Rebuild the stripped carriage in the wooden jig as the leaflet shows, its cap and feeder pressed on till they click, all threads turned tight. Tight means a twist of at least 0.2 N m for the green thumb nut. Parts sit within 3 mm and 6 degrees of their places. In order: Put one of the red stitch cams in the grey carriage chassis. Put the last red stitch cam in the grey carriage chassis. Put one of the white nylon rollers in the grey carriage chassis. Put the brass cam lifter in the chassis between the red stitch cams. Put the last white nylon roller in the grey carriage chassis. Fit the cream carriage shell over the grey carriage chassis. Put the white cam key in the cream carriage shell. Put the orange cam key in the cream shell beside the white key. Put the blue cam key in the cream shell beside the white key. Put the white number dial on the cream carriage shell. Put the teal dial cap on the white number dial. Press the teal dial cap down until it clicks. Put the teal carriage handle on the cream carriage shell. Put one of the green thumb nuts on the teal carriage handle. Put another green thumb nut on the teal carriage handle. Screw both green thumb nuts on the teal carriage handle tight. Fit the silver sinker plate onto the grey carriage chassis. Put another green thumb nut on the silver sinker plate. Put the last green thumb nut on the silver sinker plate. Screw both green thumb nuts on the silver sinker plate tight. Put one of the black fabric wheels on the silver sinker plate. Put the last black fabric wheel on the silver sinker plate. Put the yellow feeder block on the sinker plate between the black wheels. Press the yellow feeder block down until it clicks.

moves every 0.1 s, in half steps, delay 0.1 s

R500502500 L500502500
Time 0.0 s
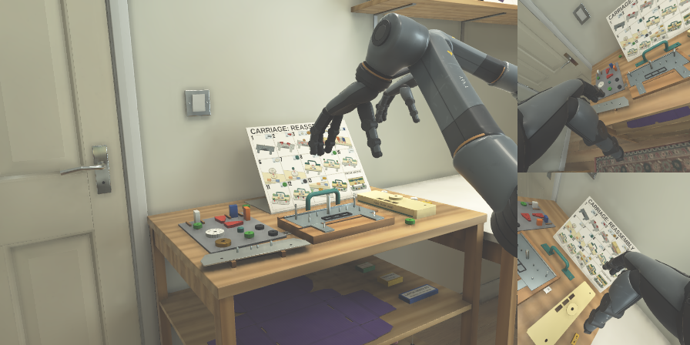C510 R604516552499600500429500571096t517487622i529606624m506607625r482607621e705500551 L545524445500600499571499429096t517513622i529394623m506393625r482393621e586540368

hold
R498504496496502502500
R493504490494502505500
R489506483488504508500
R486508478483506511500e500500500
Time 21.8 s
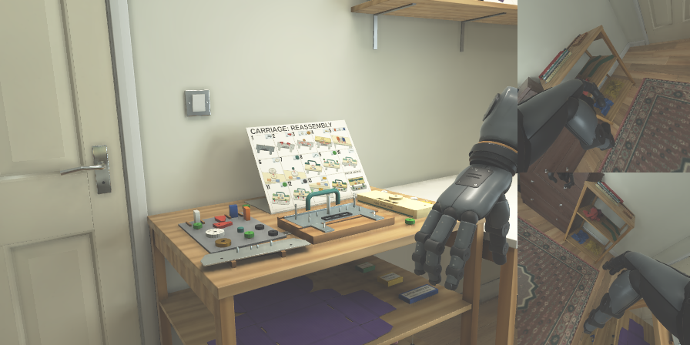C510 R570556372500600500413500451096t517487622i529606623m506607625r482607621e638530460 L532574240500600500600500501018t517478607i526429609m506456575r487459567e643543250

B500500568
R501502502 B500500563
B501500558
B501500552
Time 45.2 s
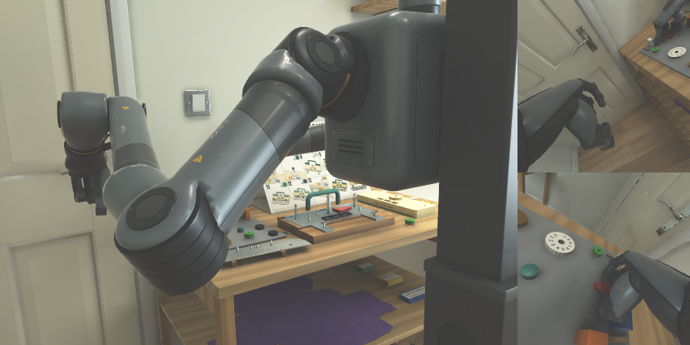C510 R469585533499600500401499485008t517529607i525562609m506544568r487540560e574519507 L421549439500600500547500412018t517478607i526429609m506456575r487459567e477533347

R502448499500502500500t502505498i500494497m500500497r500501498
R512436496500508500500t502504499i500495498m500501498r500501499
R525432492500518500500
R542448490500528500500t501505498e573482537
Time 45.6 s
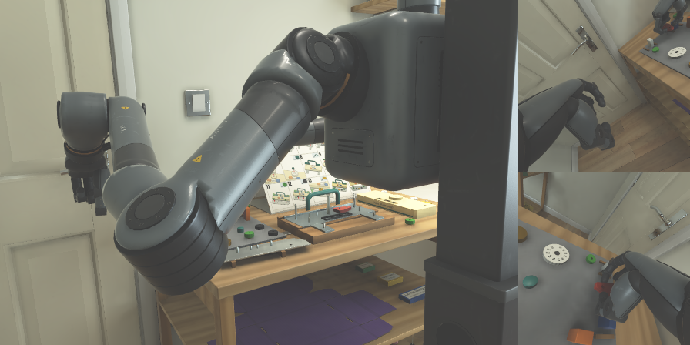C510 R470574533499600500401499487008t517529608i525562609m506544564r487542557e579515511 L421549439500600500547500412018t517478607i526429609m506456575r487459567e477533347

R554472486498534501500t501506498i500494497
R557492484498536501500t501507497i499493496
R557500484500536500500t501508497i499492495
R557504484499538498500t502509497i499491495
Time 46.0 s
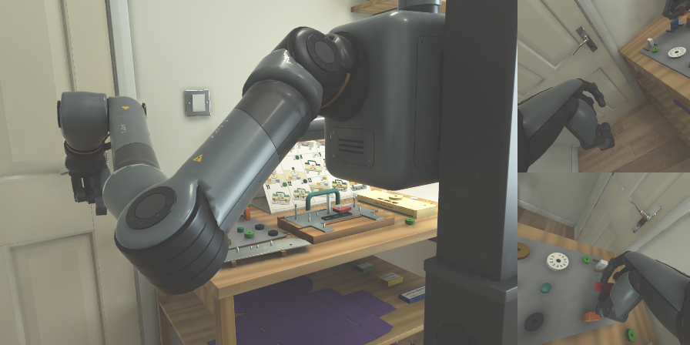C510 R481566530498600500401498511008t517529607i525561609m506545564r486542557e595515517 L421549439500600500547500412018t517478607i526429609m506456575r487459567e477533347

R555504485499538498500i499490495
R555502485500538500500
R557502484500538500500
R557504484499536498500
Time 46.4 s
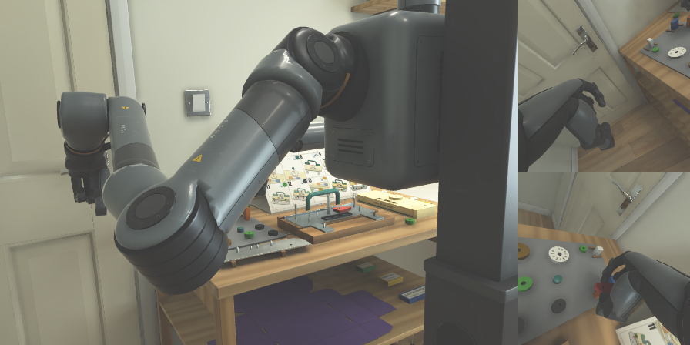C510 R493566527499600501408498539008t516529608i525561609m506545564r486542557e607520517 L421549439500600500547500412018t517478607i526429609m506456575r487459567e477533347

R555504485499536498500
R555504485499538498500
R555504485499538498500
R555504485500536500500
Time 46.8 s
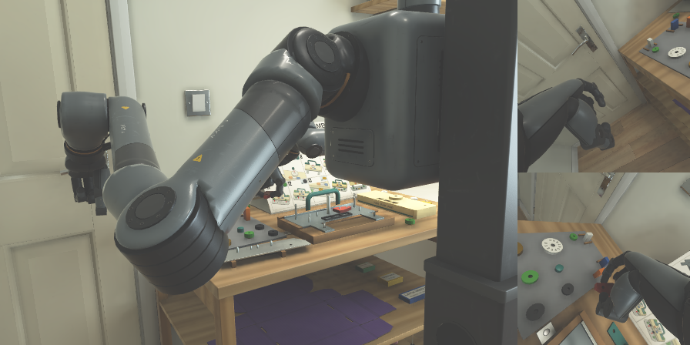C510 R504566524499600501420498560008t516529608i525561609m506545564r486542557e616524514 L421549439500600500547500412018t517478607i526429609m506456575r487459567e477533347

R555504485502536499500e527508491
R557504484501538497500e523506493
R557504484498538496500
R555504485499538498500
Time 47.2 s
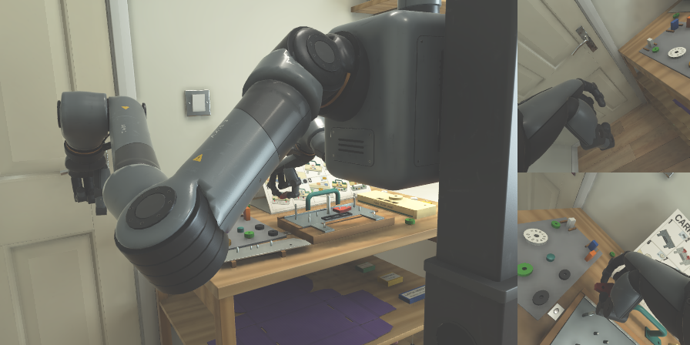C510 R518566521498600502443498582008t516529608i525561609m506545564r486542557e623527512 L421549439500600500547500412018t517478607i526429609m506456575r487459567e477533347

R555508485501538497500
R554524486499534498500
R546540488499530498500
R529548492499520498500t503508497i499492495r500501500
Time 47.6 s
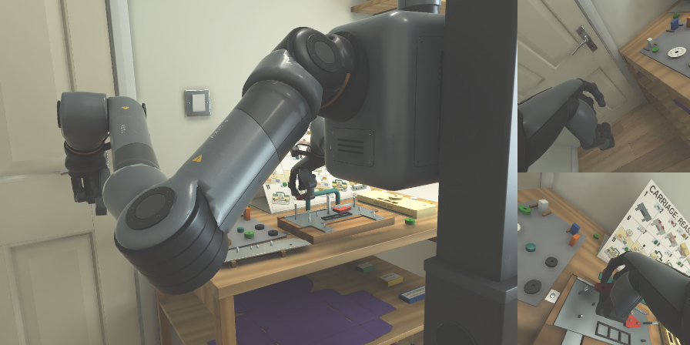C510 R530567518499600501467498595008t516529608i525561609m506545564r486542557e628531508 L421549439500600500547500412018t517478607i526429609m506456575r487459567e477533347

R512544496i499493496
R502528499501502497500t503504498i500495497
hold
Rt502504499
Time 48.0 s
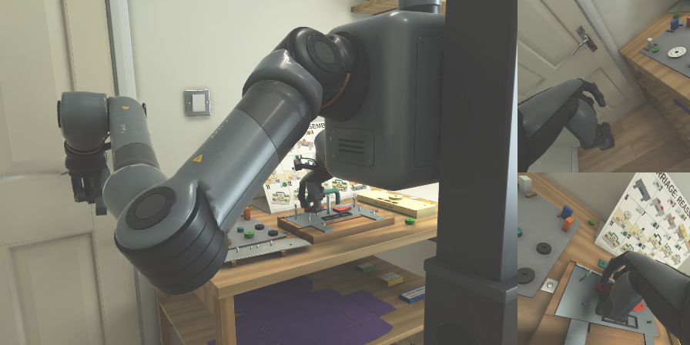C510 R533575516500600501476499597008t517529608i525561609m506545564r486543557e630534505 L421549439500600500547500412018t517478607i526429609m506456575r487459567e477533347

Rr500499500
hold
R502504504498500505500
R503506505497498508500e519490502
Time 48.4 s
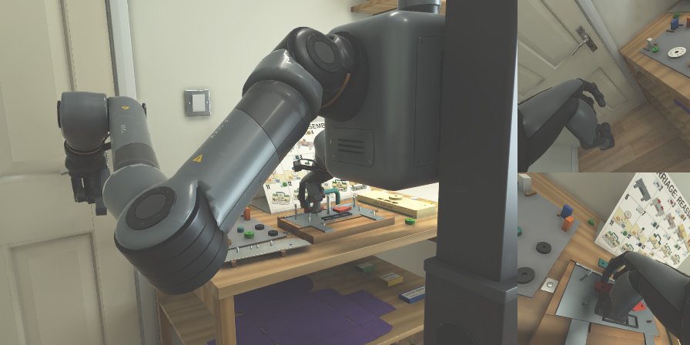C510 R533575516500600502477499597008t518528608i525561609m506545564r486542557e630535505 L421549439500600500547500412018t517478607i526429609m506456575r487459567e477533347

R504506503
R502506499501500502500
R500510500
R498512501
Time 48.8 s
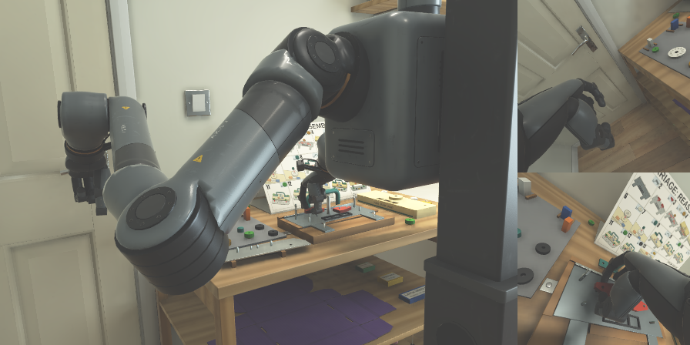C510 R534576517496600501476498597008t518528608i525561609m506545564r486542557e632534505 L421549439500600500547500412018t517478607i526429609m506456575r487459567e477533347

R500512500
R502512499
R500510500
R500510500
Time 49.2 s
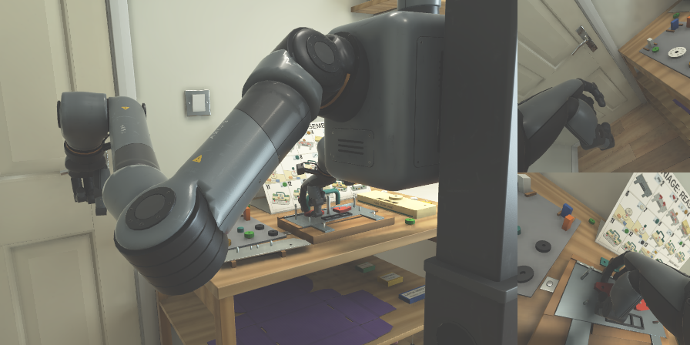C510 R534578517496600501476498597009t518528608i525561609m506545564r486542557e632534504 L421549439500600500547500412018t517478607i526429609m506456575r487459567e477533347

hold
hold
hold
Rt501502499i500498499
Rt499500500i500499500
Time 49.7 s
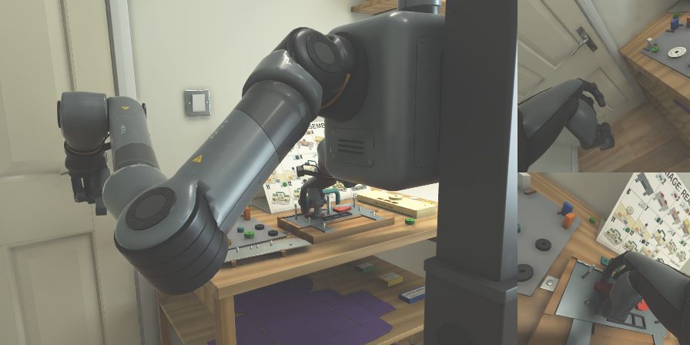C510 R534579517496600501476498597009t518528608i525561609m506545564r486542557e632535504 L421549439500600500547500412018t517478607i526429609m506456575r487459567e477533347

Rt500499500i500501500
Rt500498500i500502500
Rt500497500i500503499
Rt500497500i500503500
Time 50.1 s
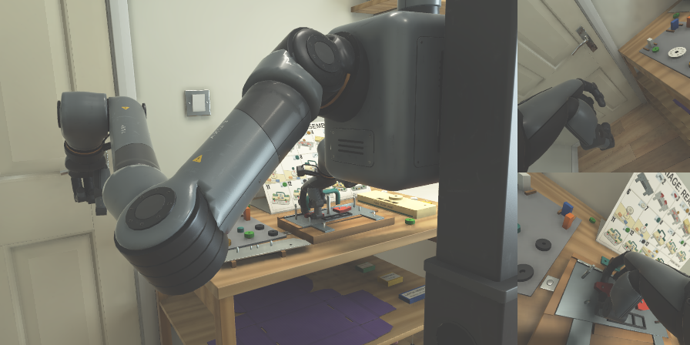C510 R534579517496600501476498597010t517527608i525563609m506545564r486542557e632535504 L421549439500600500547500412018t517478607i526429609m506456575r487459567e477533347

Ri500504500m500499504r500499503
Rt500500499m500499507r500498506
Rt500501500m500499507r500498506
Rm500500506r500499506
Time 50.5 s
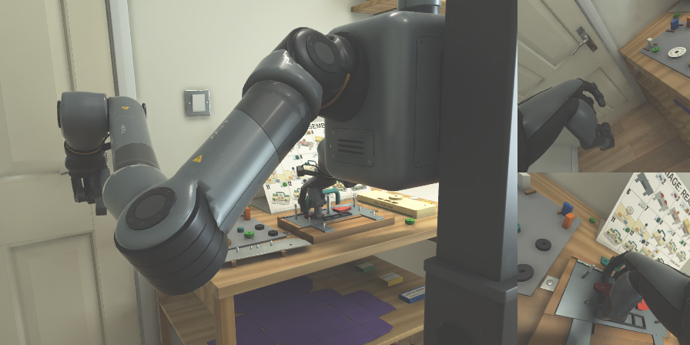C510 R534579517496600501476498597015t517524608i526567609m506544568r487541560e632535504 L421549439500600500547500412018t517478607i526429609m506456575r487459567e477533347

Rm500500504r500500504
Rm500500503r500500503
hold
R500490500
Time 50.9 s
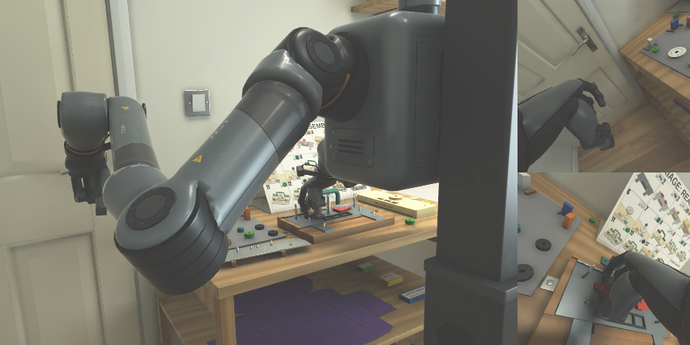C510 R534579517496600501476498597014t517525608i526567609m506544574r487540566e632535504 L421549439500600500547500412018t517478607i526429609m506456575r487459567e477533347

R500464500
R500460500
R500480500
hold
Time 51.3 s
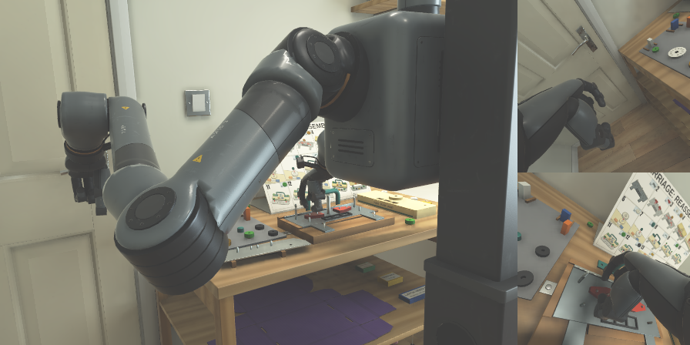C510 R534573517496600501476498597014t517525608i526567609m506544575r487540566e632534505 L421549439500600500547500412018t517478607i526429609m506456575r487459567e477533347

hold
hold
Rt500498503i500504505m500500504
Rt499488512i501516514m500502521
Rt499476515i502530514m500523541
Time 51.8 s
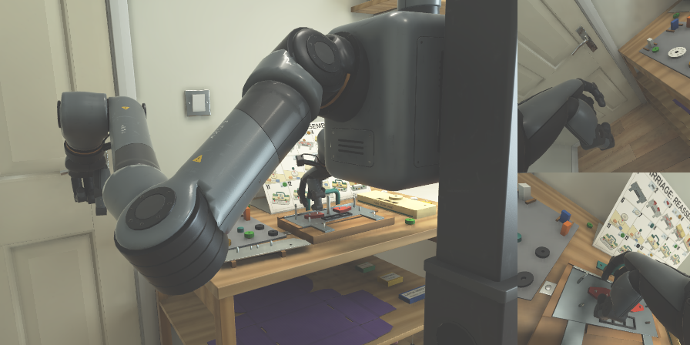C510 R534573517496600501476498597017t517524610i526570613m506543578r487540566e632533505 L421549439500600500547500412018t517478607i526429609m506456575r487459567e477533347

Rt500469510i502529508m500555543
Rt501476503i502520500m500553526
Rm500538507
Rt500494498m500517499
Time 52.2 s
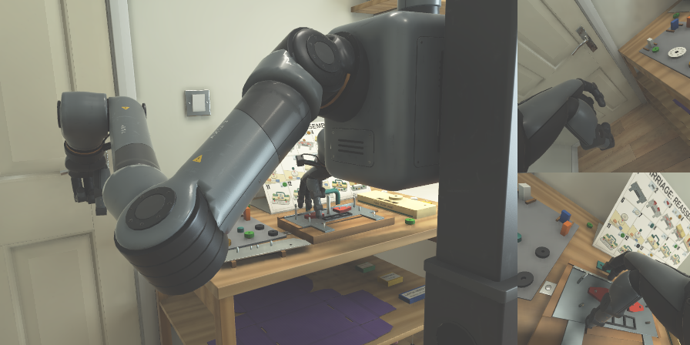C510 R534573517496600501476498597092t517491623i529604624m506595626r487540566e632533505 L421549439500600500547500412018t517478607i526429609m506456575r487459567e477533347

Rt500497499
hold
hold
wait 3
R502472504t500509502i499493501m500497500e499484512
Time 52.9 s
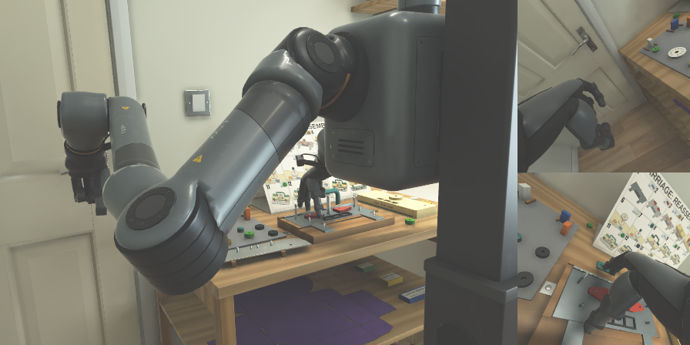C510 R534573517496600501476498597096t517487622i529606624m506607624r487540566e632533505 L421549439500600500547500412018t517478607i526429609m506456575r487459567e477533347

R507444510t500515502i499488501m500491500e502474517
R525438528t500517501i499486500m500488500e523464515
R545448549t500512500i499488500m500488500
R561468568t500511500i499488500m500488500
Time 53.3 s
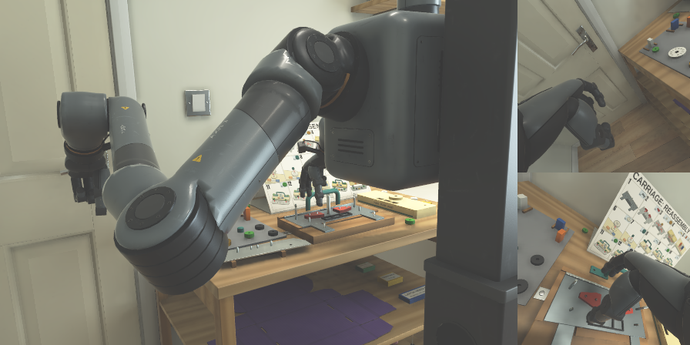C510 R536564520496600501476498597078t517501624i528593625m506598624r487540566e634529507 L421549439500600500547500412018t517478607i526429609m506456575r487459567e477533347

R570490577499500498500t500512500i499487500m500488500
R574502579t500515500i499488500m500488500
R572502580i499490500m500488500e566442480
R571502578t500502500i500495500m500488500e559442479
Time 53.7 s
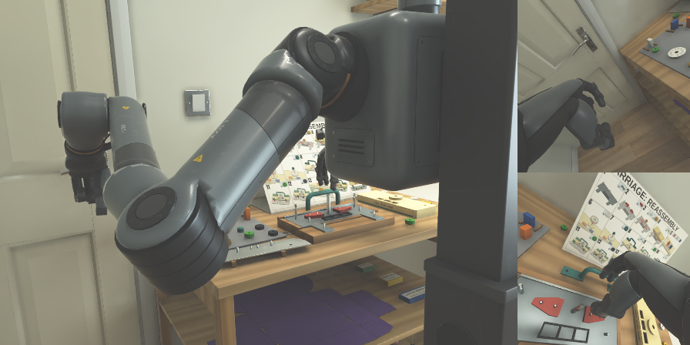C510 R549559533497600500476499597052t517514624i526579625m506585624r487540566e649519504 L421549439500600500547500412018t517478607i526429609m506456575r487459567e477533347

R571502578t500502500i500497500m500495500e550444479
R574502579499500498500t500498500i500499500m500501500e542446481
R575500581t500504499i500497499m500499499e534448483
R572502580t500502500i500499500m500497500e528454484
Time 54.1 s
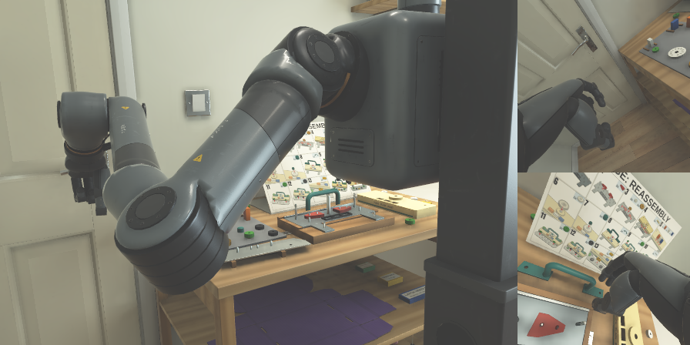C510 R564559551497600500476499597036t517521624i526572625m506573625r487540566e661508500 L421549439500600500547500412018t517478607i526429609m506456575r487459567e477533347

R571502578502500499500t500504499i500499500m500498500e521456487
R572502580t500509498i500496499m500496499r500500498
R572502580t500499500i500501500m500499500r500500501
R573502577r500500501
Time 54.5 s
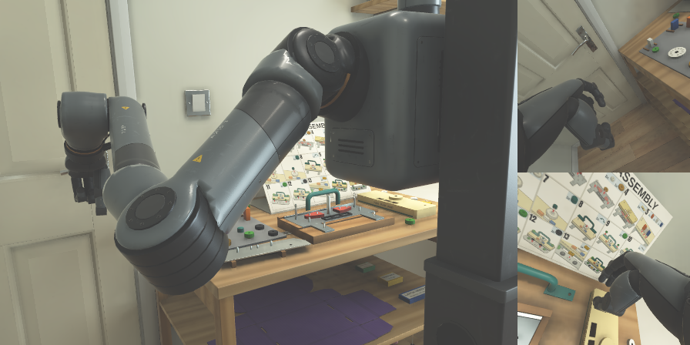C510 R582559570498600500475499597028t517526623i526569624m506571624r487540566e665499497 L421549439500600500547500412018t517478607i526429609m506456575r487459567e477533347

R574502579501500497500m500501501
R572500580
R568504577
R566524572
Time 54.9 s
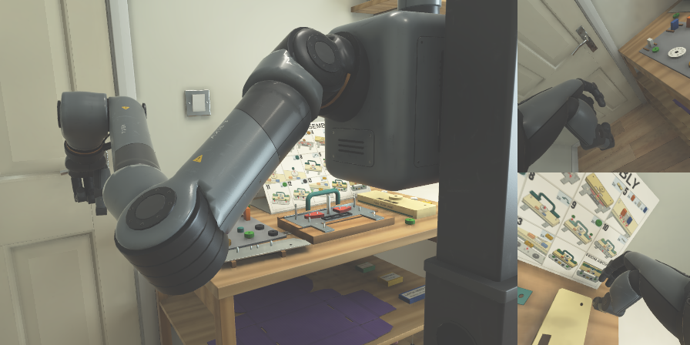C510 R598559587499600500475500597032t517523623i526571624m506571625r487540567e665497497 L421549439500600500547500412018t517478607i526429609m506456575r487459567e477533347

R558548562
R535566538
R514576515
R504568503501500497500
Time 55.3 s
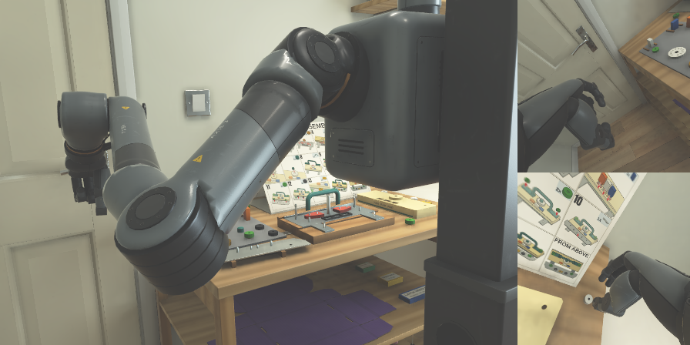C510 R609566600499600500475500597033t517522623i526571624m506571625r487540567e662503500 L421549439500600500547500412018t517478607i526429609m506456575r487459567e477533347

R500550500
R499526498
R499510498
hold
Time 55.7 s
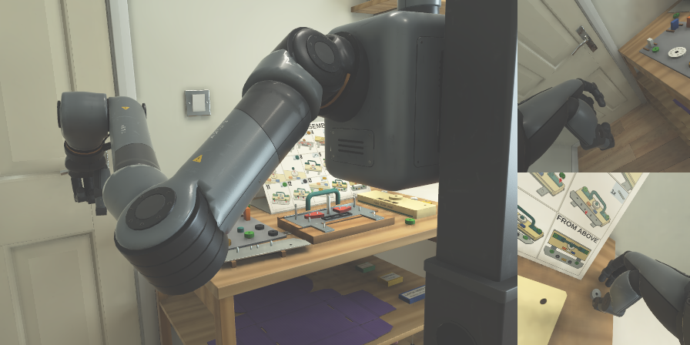C510 R610578601500600500475500597033t517522623i526571624m506571625r487540567e659509501 L421549439500600500547500412018t517478607i526429609m506456575r487459567e477533347

hold
R502514499
R503524496499500503500
R503526496
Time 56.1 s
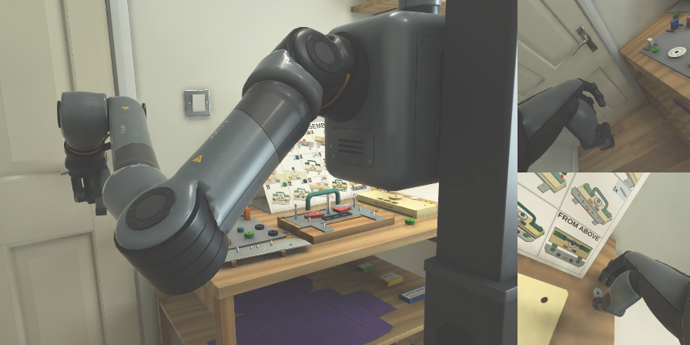C510 R610580600500600500475500597033t517522623i526571624m506571625r487540567e659510500 L421549439500600500547500412018t517478607i526429609m506456575r487459567e477533347

R503520501
R500514500
hold
hold
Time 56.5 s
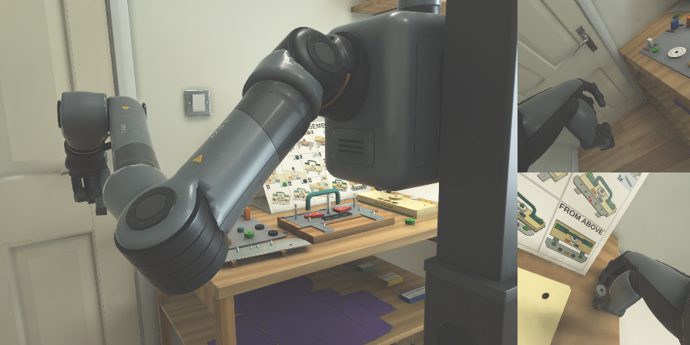C510 R610583600499600500475500597033t517522623i526571624m506571625r487540567e659511500 L421549439500600500547500412018t517478607i526429609m506456575r487459567e477533347

hold
R500506500t500505500i500496500m500495500
hold
Ri500496500m500495500
Rt500505500i500496500m500495500
Ri500496500m500495500
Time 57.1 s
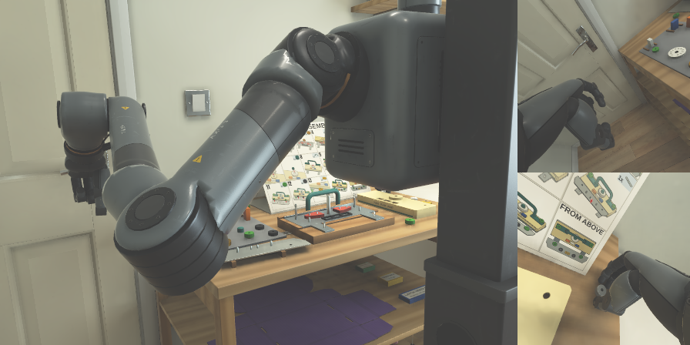C510 R610583600499600500475500597026t517525623i525567624m506566625r487540567e659511500 L421549438500600500547500412018t517478607i526429609m506456575r487459567e477533347

Rt500505500i500496500m500495500
Rt500506500i500496500m500495500
Rt500506500i500496500m500495500
Rt501507500i500496500m500495500
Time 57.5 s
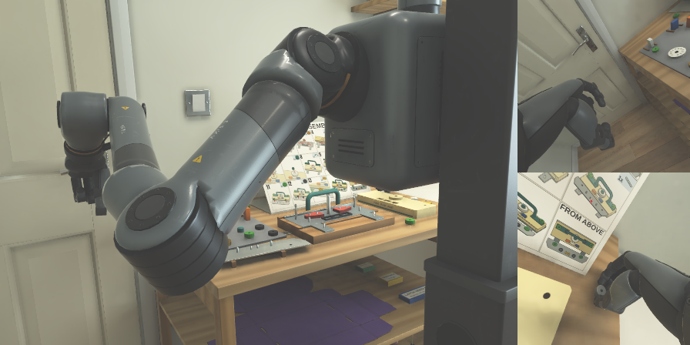C510 R610583600499600500475500597018t516527624i525563624m506560625r487540567e659511500 L421549438500600500547500412018t517478607i526429609m506456575r487459567e477533347

Rt501504499i500501500m500499499
Rt501508498i500499500m500498499r500500499
Rt501512497i500497499m500497498r500500497
Rt501512497i500495499m500495498
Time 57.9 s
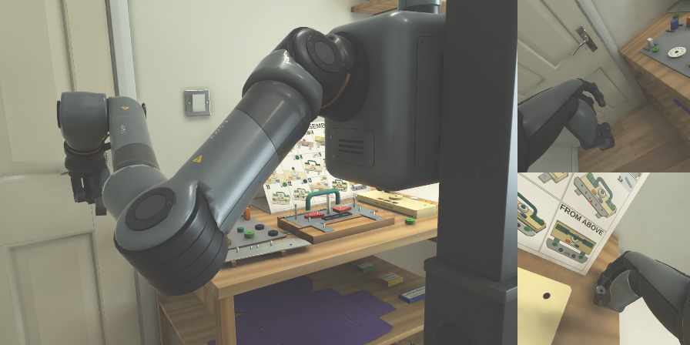C510 R610583600499600500475500597016t516528624i525562625m506558625r487540567e659511500 L421549438500600500547500412018t517478607i526429609m506456575r487459567e477533347

Ri500494498m500494498r500500497
Rt501511497r500500497
Rr500500497
Rr500500497
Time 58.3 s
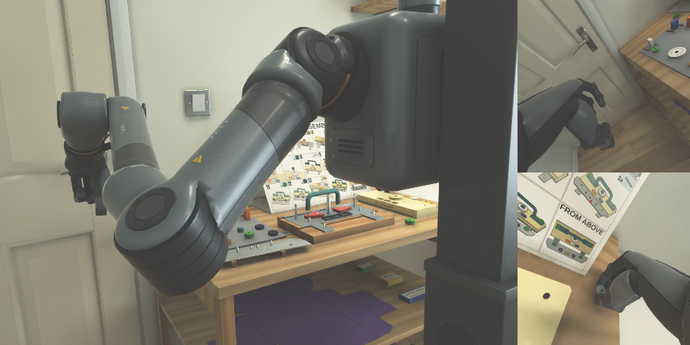C510 R610583600499600500475500597013t516530624i525561625m506557625r487540563e659511500 L421549439500600500547500412018t517478607i526429609m506456575r487459567e477533347

R500500500
R500488500r500501497e507478501
R499472498500502500500
R497460495
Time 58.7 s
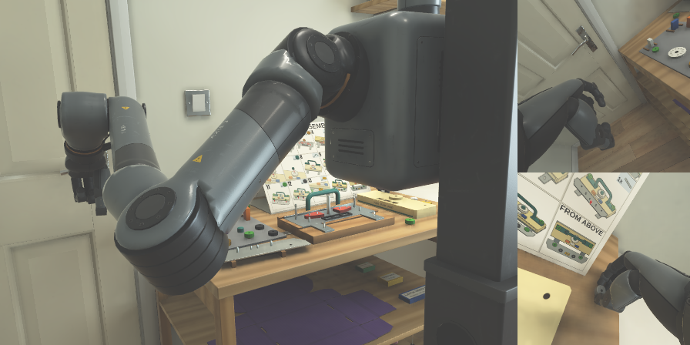C510 R610582600499600500475500597013t516530624i525561624m506557625r487540559e659510500 L421549439500600500547500412018t517478607i526429609m506456575r487459567e477533347

R487456479500506500500r500501499
R477456458500514500500
R466464437500520500500
R455478420500526500500r500501499
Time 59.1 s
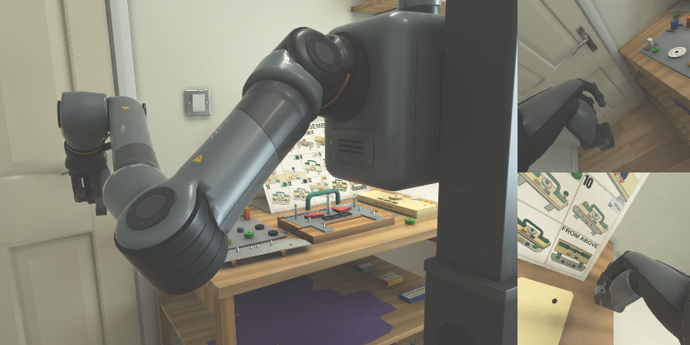C510 R607572595499600500481500598013t516530624i525561624m506557625r487542557e663504498 L421549439500600500547500412018t517478607i526429609m506456575r487459567e477533347

R450488411500528500500
R449492409499530498500
R448492410499530498500
R448492410498528501500
